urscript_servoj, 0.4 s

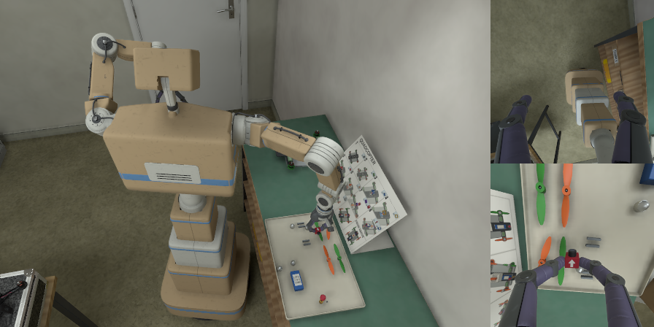R joints 60 137 -135 114 -21 -1 -51, -114 -556 74, 0 0 -100, -29 96 0, 17, tips 0 -18 146, 0 16 146. L joints 124 12 -118 100 -65 29 -94, 384 144 279, 0 0 -100, 0 -100 0, 126, tips 0 75 146, 0 -74 147. Torso joints 620. Base. Camera -839 -336 1293, 66 7 -75, 9 -100 -1
servoj([1.0482, 2.3888, -2.3624, 1.9916, -0.3733, -0.0147, -0.8845]) # right
rq_move(221) # right
set_thumb([0.000, -0.018, 0.146]) # right
set_index([0.000, 0.016, 0.146]) # right
servoj([2.1692, 0.2167, -2.0537, 1.7419, -1.1346, 0.5135, -1.6445]) # left
rq_move(0) # left
set_thumb([0.000, 0.075, 0.146]) # left
set_index([0.000, -0.074, 0.147]) # left
set_torso([0.620])
set_base([0.000, 0.000, 0.0000])

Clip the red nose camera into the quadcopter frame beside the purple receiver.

servoj([1.0502, 2.3922, -2.3670, 1.9891, -0.3699, -0.0125, -0.8899]) # right
rq_move(250) # right
set_thumb([0.000, -0.007, 0.142]) # right
set_index([0.000, 0.000, 0.140]) # right
servoj([2.1714, 0.2180, -2.0505, 1.7495, -1.1356, 0.5118, -1.6386]) # left
set_base([0.029, -0.005, 0.1627])
